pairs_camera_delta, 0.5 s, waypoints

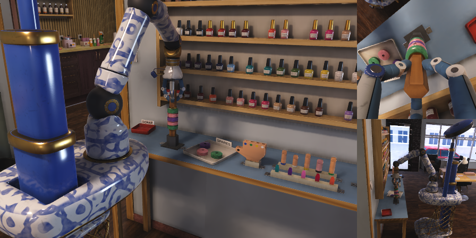R -26 -91 1376, 0 95 30, 5 -30 95, 21, tips 0 -17 145, 15 9 146, -17 10 146. Base. Camera 563, 0 -95 -31

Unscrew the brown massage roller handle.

position x=+0 y=+0 z=+0 rotation rx=+0.2 ry=-57.8 rz=-17.7 grip=-3 thumb thumb_x=+0 thumb_y=+28 thumb_z=-18 index index_x=-33 index_y=-21 index_z=-28 middle middle_x=+34 middle_y=-20 middle_z=-28 | base forward=+0 left=+0 turn_left=+0.0
